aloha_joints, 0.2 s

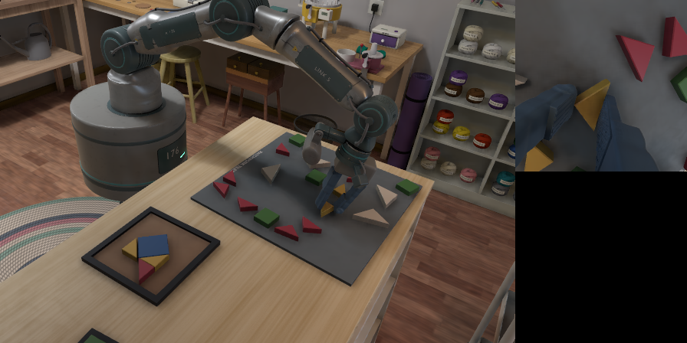R joints 8 60 57 -9 78 -116, 684 -126 39, -27 -11 -96, -89 -34 29, 27. Torso joints 151. Base. Camera 874 -935 676, -34 75 -57, 89 45 6
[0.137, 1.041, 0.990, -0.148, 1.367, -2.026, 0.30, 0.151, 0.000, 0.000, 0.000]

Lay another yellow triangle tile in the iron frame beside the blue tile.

[0.149, 1.010, 1.011, -0.151, 1.381, -2.044, 0.26, 0.151, 0.000, 0.000, 0.000]
